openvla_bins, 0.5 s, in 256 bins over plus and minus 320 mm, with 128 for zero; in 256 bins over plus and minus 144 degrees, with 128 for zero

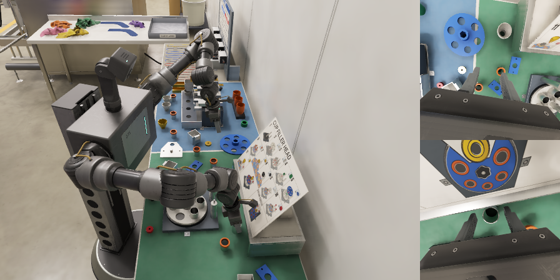R 115 345 1177, 23 74 64, 8 64 -77, 60. L 45 -65 1416, 23 76 61, -5 63 -77, 46. Base. Camera 1869, 3 -77 -64

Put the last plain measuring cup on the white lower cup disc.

128 132 131 128 128 128 139 128 128 128 128 128 128 106 128 128 128
